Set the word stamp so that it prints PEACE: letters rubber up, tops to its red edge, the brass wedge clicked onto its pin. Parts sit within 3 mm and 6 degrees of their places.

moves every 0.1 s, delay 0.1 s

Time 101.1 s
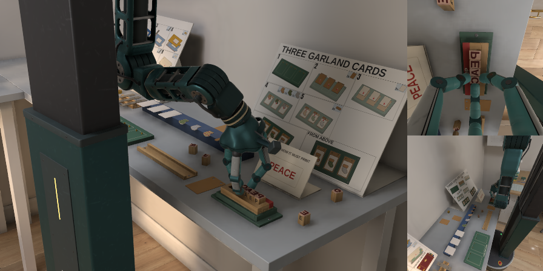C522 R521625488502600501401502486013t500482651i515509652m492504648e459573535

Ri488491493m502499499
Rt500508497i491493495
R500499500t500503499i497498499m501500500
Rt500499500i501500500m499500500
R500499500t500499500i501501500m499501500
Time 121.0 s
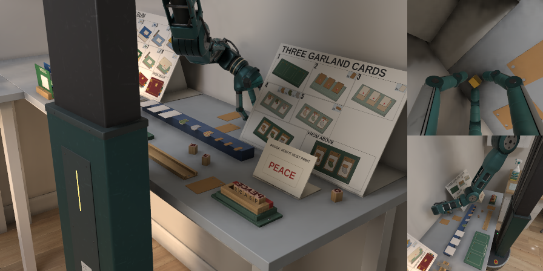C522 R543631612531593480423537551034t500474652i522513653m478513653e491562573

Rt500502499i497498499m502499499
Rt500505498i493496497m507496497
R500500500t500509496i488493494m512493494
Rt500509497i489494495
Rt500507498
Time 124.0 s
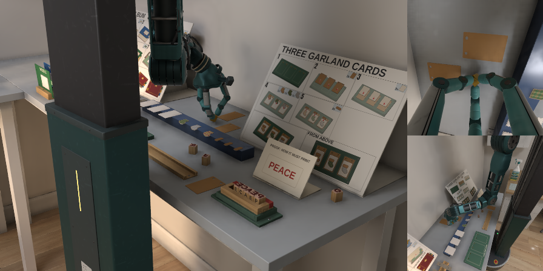C522 R508630615515599504404515476012t500488649i513508651m486508651e478573543

R500502500t500501500i488495494m512495494
Ri487495494m512496494
Ri487495494m513496494
Ri487495494m513496494
Ri487495493m513496494
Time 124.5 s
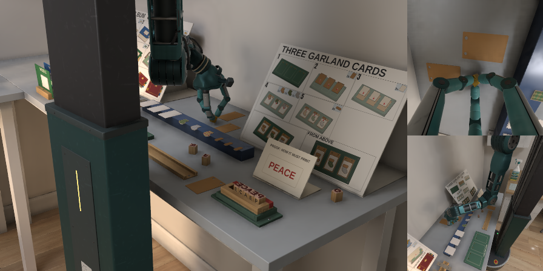C522 R508630615515599504404515476012t500488649i514508651m486508651e478573543

R500503500500500499500i487495493m513496494
R498502500500500494500i487495493m513496494
R496502500500500489500i488496494m513496494
R495503499501500486500i487496494m513496494
R495504499501500485500i487496494m513496494
R496504499501500485500i487496494m513496494
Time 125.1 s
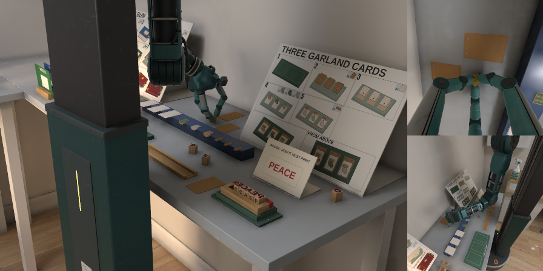C522 R507630615532595506408532477012t500488649i513508651m486508651e477573543

R496504500501500487500i487496493m513497494
R498503500500500493500i487496493m513497494
R500502500500500498500i486496493m513497494
Rt500503499i490494495m511494495
hold
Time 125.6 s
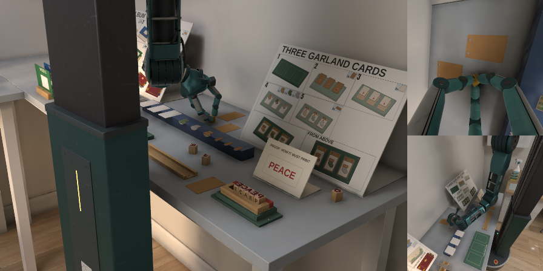C522 R506631615546589507414546477012t500488649i513508651m486508651e476573544

Rt500502499i492496496m508495496
Rt500501500i497498499m503498499
R501501500t500499500i500500499m499500500
Rt500498500i501500499
Rt500497500i501501499m498501499
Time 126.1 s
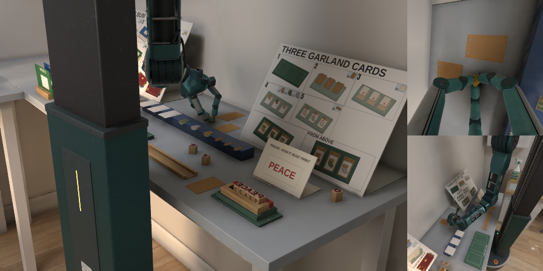C522 R506631615546589507414546477014t500488649i515509651m485509652e476573544

Rt500496501i502501500
R501498500t500491502i505503501m494503500
R501492499499500501500t500482503i511506501m489507501
R501486498497500504500t500477502i515509501m484509501
R502486494492497515500t500481501i515509501m485508501
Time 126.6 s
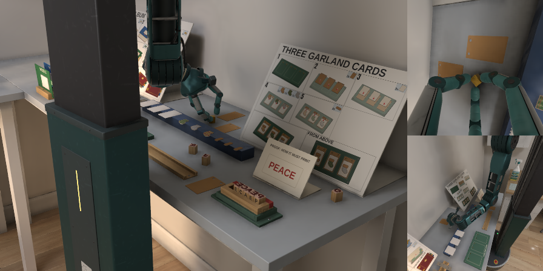C522 R506629615544589506414544476034t500474651i522513651m478513651e476573543

R502488492488492525500t500490501
R503483494491486526500
R505478499496482522500
R505482501500483516500
R504490502502486509500
